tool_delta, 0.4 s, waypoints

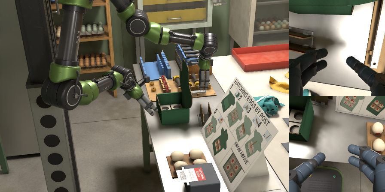R -9 898 1507, 59 81 0, 29 -21 -93, 40, tips 0 -29 146, 12 28 146, -12 28 146. L 243 939 1784, -8 98 -17, -9 16 98, 33, tips 0 26 146, 12 -25 147, -12 -25 147. Base. Camera 1051, -2 48 87, 100 4 0

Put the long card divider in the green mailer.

R500500500500500500501t500500500i500500500m500500500 L497437514502510566479t500487498i500511498m500511498 B500500500
